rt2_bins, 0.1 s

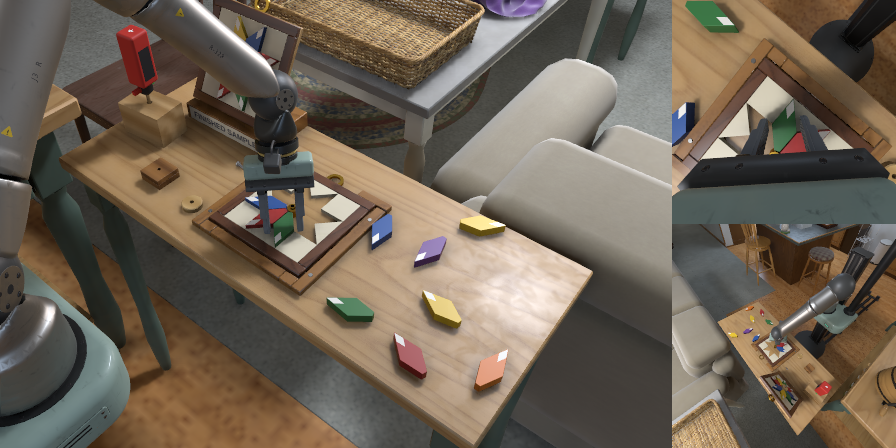R 487 -28 32, -23 -24 -94, -71 71 0, 45. Base. Camera -35 -566 809, 54 44 -72, 63 -78 0

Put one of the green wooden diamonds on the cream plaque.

0 128 128 128 128 128 128 146 128 128 128
